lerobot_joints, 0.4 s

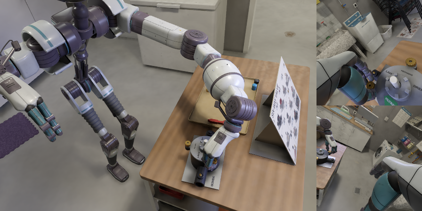R joints 103 94 -42 126 -88 87 -146, 496 -456 1292, 0 0 -100, 100 0 0, 119, tips 21 -14 152, 30 130 154, 6 130 155. L joints 101 14 -79 54 107 -70 -64, 861 -65 922, 0 1 -100, 10 99 1, 22, tips 23 -34 153, 33 -77 155, 9 -77 155. Torso joints 464. Base. Camera 1124 -569 1795, -52 49 -69, 76 64 -12
{"right_j1.pos": 103.2, "right_j2.pos": 94.2, "right_j3.pos": -42.3, "right_j4.pos": 126.4, "right_j5.pos": -87.9, "right_j6.pos": 87.4, "right_j7.pos": -146.4, "right_grip.pos": 100, "right_thumb_x.pos": 21.3, "right_thumb_y.pos": -13.6, "right_thumb_z.pos": 151.9, "right_index_x.pos": 29.9, "right_index_y.pos": 129.6, "right_index_z.pos": 153.6, "right_middle_x.pos": 5.8, "right_middle_y.pos": 130.3, "right_middle_z.pos": 154.5, "left_j1.pos": 101.3, "left_j2.pos": 14.1, "left_j3.pos": -78.6, "left_j4.pos": 53.6, "left_j5.pos": 107.1, "left_j6.pos": -70.2, "left_j7.pos": -63.6, "left_grip.pos": 19, "left_thumb_x.pos": 22.9, "left_thumb_y.pos": -34.3, "left_thumb_z.pos": 153.5, "left_index_x.pos": 33.0, "left_index_y.pos": -77.2, "left_index_z.pos": 154.9, "left_middle_x.pos": 9.3, "left_middle_y.pos": -76.5, "left_middle_z.pos": 154.7, "t1.pos": 464.3, "forward.pos": 0.0, "left.pos": 0.0, "turn_left.pos": 0.0}

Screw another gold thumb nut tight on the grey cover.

{"right_j1.pos": 103.2, "right_j2.pos": 94.2, "right_j3.pos": -42.3, "right_j4.pos": 126.3, "right_j5.pos": -87.9, "right_j6.pos": 87.5, "right_j7.pos": -146.5, "right_grip.pos": 100, "right_thumb_x.pos": 21.2, "right_thumb_y.pos": -13.5, "right_thumb_z.pos": 151.9, "right_index_x.pos": 30.0, "right_index_y.pos": 129.5, "right_index_z.pos": 153.6, "right_middle_x.pos": 5.7, "right_middle_y.pos": 130.2, "right_middle_z.pos": 154.5, "left_j1.pos": 103.2, "left_j2.pos": 22.4, "left_j3.pos": -86.3, "left_j4.pos": 72.1, "left_j5.pos": 89.7, "left_j6.pos": -50.1, "left_j7.pos": -15.7, "left_grip.pos": 26, "left_thumb_x.pos": 21.8, "left_thumb_y.pos": -32.0, "left_thumb_z.pos": 153.0, "left_index_x.pos": 33.9, "left_index_y.pos": -82.9, "left_index_z.pos": 154.8, "left_middle_x.pos": 9.2, "left_middle_y.pos": -83.0, "left_middle_z.pos": 154.7, "t1.pos": 464.2, "forward.pos": -0.1, "left.pos": 0.0, "turn_left.pos": 0.0}
